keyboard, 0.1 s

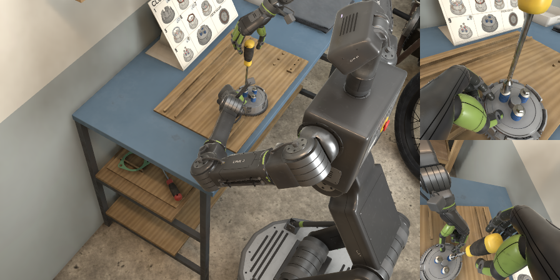R 145 1155 1329, 0 100 1, -96 0 -29, 48, tips 15 15 124, 21 78 125, 4 78 125, -13 79 122, -28 81 109. L 129 1377 1306, 51 76 40, 61 1 -79, 10, tips 19 -28 124, 17 -63 125, 7 -44 73, -10 -41 65, -21 -39 59. Base. Camera 1434, 1 78 63, 100 -1 0

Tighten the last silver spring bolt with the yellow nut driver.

R> q9 x1 L> z3
